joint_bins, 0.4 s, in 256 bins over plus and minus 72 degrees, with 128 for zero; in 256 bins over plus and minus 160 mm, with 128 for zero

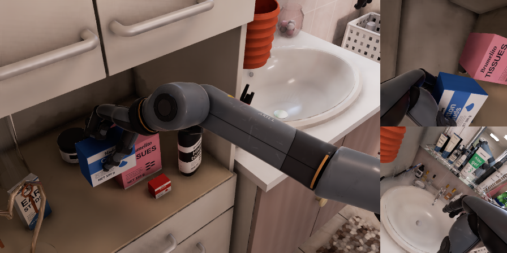R joints 100 43 -56 100 -107 101 -106, 475 54 338, 0 0 -100, 100 0 0, 96, tips 17 -13 122, 29 106 124, 6 107 125, -18 107 121. L joints 26 78 -19 67 53 -39 -13, 623 738 189, 17 58 -79, -98 6 -16, 45, tips 17 -14 124, 26 -75 125, 6 -76 125, -14 -43 56. Torso joints 614. Camera 112 918 681, 60 -47 -64, -62 -78 -1

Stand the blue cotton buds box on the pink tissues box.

128 128 128 128 128 128 128 255 128 128 128 128 128 128 128 128 128 128 128 128 146 115 119 123 113 120 136 82 128 128 128 128 128 128 128 128 128 128 128 128 128
